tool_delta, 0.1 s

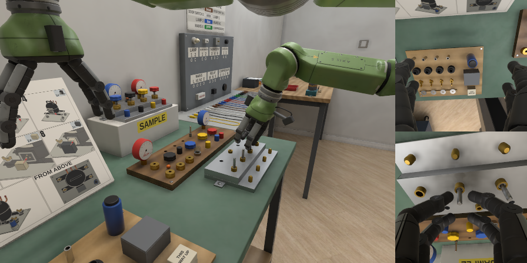R 148 274 648, -28 94 20, -59 0 -81, 19, tips 18 -18 146, 18 18 147, -18 17 147, -18 -17 146. L -214 110 340, 0 100 0, 59 0 81, 126, tips 18 74 147, 18 -74 147, -18 -74 147, -18 74 147. Base. Camera 323, 0 35 94, 100 0 0

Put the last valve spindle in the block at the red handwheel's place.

R488500476500500500501t500500500i500500500m500500500r500499500 L500500500500500500500 B500500500
